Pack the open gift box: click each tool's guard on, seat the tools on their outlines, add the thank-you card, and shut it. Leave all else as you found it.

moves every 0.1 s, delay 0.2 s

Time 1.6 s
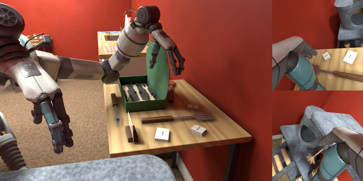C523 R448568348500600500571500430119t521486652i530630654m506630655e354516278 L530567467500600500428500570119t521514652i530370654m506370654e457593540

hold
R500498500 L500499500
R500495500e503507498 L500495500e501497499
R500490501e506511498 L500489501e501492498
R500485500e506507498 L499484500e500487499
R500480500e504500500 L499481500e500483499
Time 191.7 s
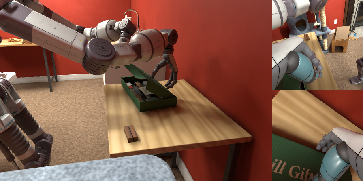C523 R535603525446584490583555511100t521503652i530611654m506634655e462549445 L469581533464593492477499597000t521450653i530435655m505437654e396551629

R496506506501491500500m499478500
R498511504499495504500t500501500 L499503500
R499515502498499506500m500495500
R498515502498500507500t501502500 Lt501497499i500503499
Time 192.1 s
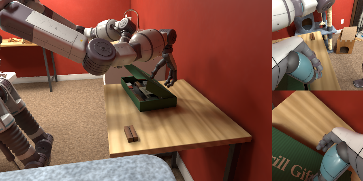C523 R534602527449585485581553525088t521504653i530611654m506614655e462547448 L470580532465593490472499596000t521450653i530435654m505437654e396551629

R496512501499500505500
R496508501t502505501
Lt501497500
Rt503506501
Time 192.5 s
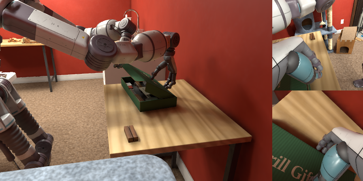C523 R534606528442579482576561524089t520502653i530611654m506611655e462546453 L471581533464593490472499596000t521450652i530435654m505437654e396551629

hold
Rt503506501
hold
Rt504507501i500500501 L498502500
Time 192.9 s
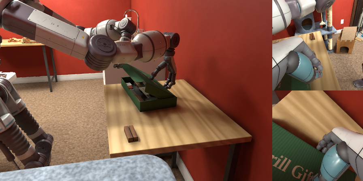C523 R533606528442579482576561524089t520503653i530611654m506611655e462546453 L470581532464593490472499596000t521450653i530435655m505437654e396551629

Rt502503500i500497500 L496502500
Rt501506500i500494500m500498499
Rt501505500m500498500
Rt501506500m500498500 Lt500498499i500502499
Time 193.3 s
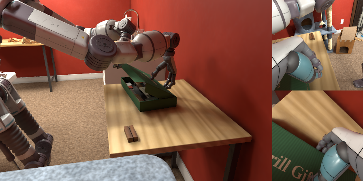C523 R533606528442580482576561524087t520503653i530610654m506611654e462546453 L469581533464593490472499596000t521450653i530435655m505437654e395551629

Rt501507500i500495500m500498500
Rm500498500
Rt501505501 L503505501
Rt501503500i500497500 L507510502499500500500
Rt501502500m500499500 L508513502
Rt501501500 L508514502
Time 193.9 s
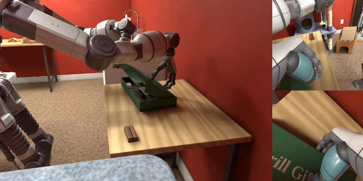C523 R533606528442580482576561524084t521505653i530609654m506609654e462546453 L470582533464593490472500596000t521450653i530435654m505437654e396551628

Ri500499500 L505513501
L503513501
Rt501501500 L502513500t501497499i499503499
L503513501
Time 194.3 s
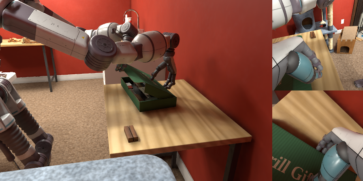C523 R533606528442580482576561524085t521504653i530608654m506609654e462546453 L473587533464593489472500596000t521450653i530435654m505437654e396553627

L504513501
L504513501
L504513502e501501498
Rm500501500 L505512502e501500499
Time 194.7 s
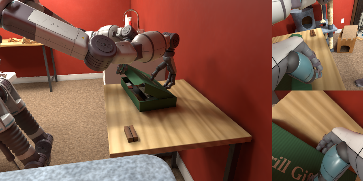C523 R533606528442580482576560524084t521504653i530609654m506609654e462546453 L474592533464593489472500596000t521450653i529435654m506437653e396555626

L507511503501499498500
Rt500501500i500501500 L508511503502499495500t501498499
Rt500500501i500503500m500502500 L508510503503500491500
L508510503504500489500
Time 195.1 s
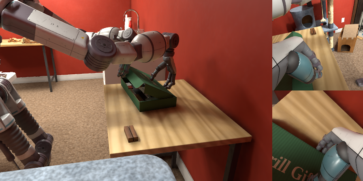C523 R533606528443580483576560524085t521505653i530609654m506610654e462546452 L476596534466594490472500596000t521450653i529435654m506437653e396555626

Ri500503501 L508509503505499486500i501502500
Ri500501501 L509507503505499484500
L509506503506499482500
Ri500498500 L509504504506499482500
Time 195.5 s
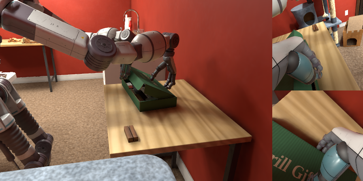C523 R533606528442580482576560524088t521505654i530613654m505612654e462546453 L479600535483598495472500596000t521450652i530435655m506438653e392555628

R497504499501500497500t500499499m501499500 L507505502505500485500i499502499
R495505498502500493500i500497500m501498500 L504507501503500489500
R494507498503500491500e494516473 L501510500502499492500
R494508498503500491500m500499500 L500509500502499492500m500499501
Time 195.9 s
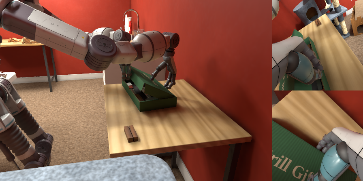C523 R533606528444581483577558525087t521505653i530612655m506612654e461548450 L482602536505600502472500596000t521450652i530436655m506438653e387556630

R494508498503500492500i500498500 L500504500503500489500
R494509497502500493500i500499500 L499502500504500486500
R495507498 L500500501503499490500
Rt501500501
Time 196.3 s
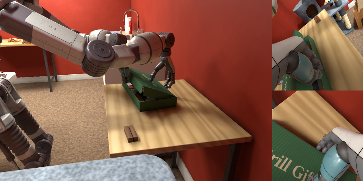C523 R533607528452587486583550526087t521504653i530611655m506611654e460551443 L482606536517598505472500596000t521450652i530435655m506437654e381557632

Rt501500501
R501501500500500500500i500499500 L501501500500500500500
hold
hold
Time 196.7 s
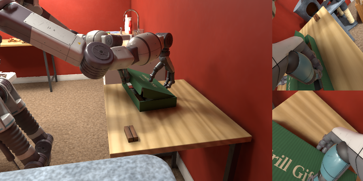C523 R533607528453587486583549527086t521505653i530611655m506611654e460551443 L482606536523597507472500596000t521450652i530435655m506437654e380558632

hold
hold
R496505499500500497500t499500500m499500500 L503499501500499499500
R494508499501500496500 L504498502501499498500
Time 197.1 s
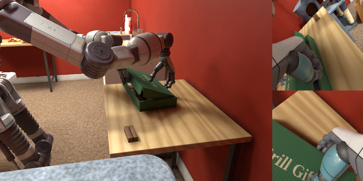C523 R533607528453587486583549526087t522505654i530612655m506612654e460551443 L481607536523597507472500596000t521450652i530435655m506438654e380558632

R493510498501500495500 L505498502502499493500
R493511497502500493500i501498500 L505499501503499489500
R492511497502500492500m501499500 L502501501503500490500
R493509497502500492500i500497500 L499503500502500494500
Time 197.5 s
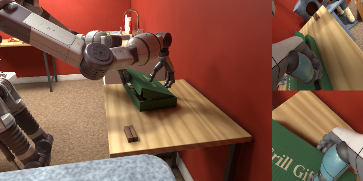C523 R532607528457589487585545527087t521505653i530612654m505612654e459553440 L482607536529595509471500596000t521450652i530435655m506437654e378558633

R493509498502500493500 L498503500
R495509498503500493500 L498503499
R495509498503500493500t501500499 L496500499
R495509498502500492500 L493497498
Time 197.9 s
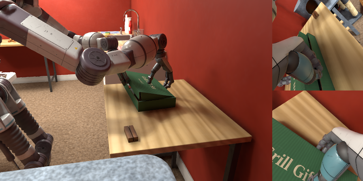C523 R531608528465593489589537528087t520504653i530611654m506611654e456557435 L481609536535593511471500596000t521450652i530435655m506438654e375560633

R495509498502500492500 L490494497
R495509498502500492500t501501500i500497501 L487493496
R496508499502500492500t501501501 L486489495
R496507499502500493500 L486486495
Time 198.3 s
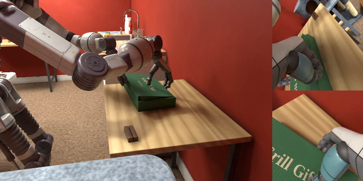C523 R531610527474596492592528529087t521504652i530611654m506611654e454561430 L477608534535593511471500596000t521450652i530435655m506437654e373559634

R496507499502500494500m499500500 L488484496
R496506499502500494500 L491484497
L495489498
R497505499 L498496500
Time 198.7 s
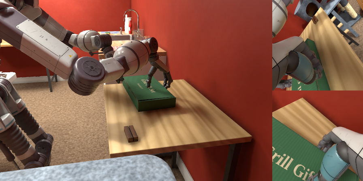C523 R530611527482598494594519529086t521505653i530611655m506611654e451563426 L472602533536593511471500596000t521450652i530435655m506437654e371557636

Rm501500500
Ri501497500
Rt502500501
hold
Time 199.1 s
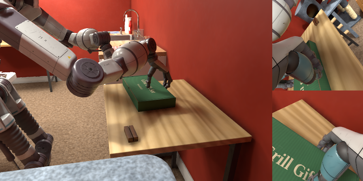C523 R530611527483598495594517529086t521505653i530612655m506611654e451563426 L471600533535593511471500596000t521450652i530435655m506437654e371557636

L500499499
Rt501499500i500496500 L501498499
hold
hold
Rt501499500
